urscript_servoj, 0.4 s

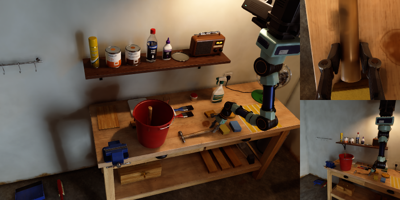R joints -15 -29 105 24 -72 96, 137 129 47, -1 40 -92, 100 4 0, 31. Torso joints 534. Base. Camera -1025 970 1420, 74 -21 -64, -22 -97 5
servoj([-0.2550, -0.5126, 1.8395, 0.4185, -1.2582, 1.6668])
rq_move(173)
set_torso([0.534])
set_base([0.000, 0.000, 0.0000])

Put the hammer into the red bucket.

servoj([-0.3757, -0.5521, 2.1527, 0.4006, -1.4597, 1.9024])
rq_move(255)
set_base([0.000, 0.000, 0.0002])
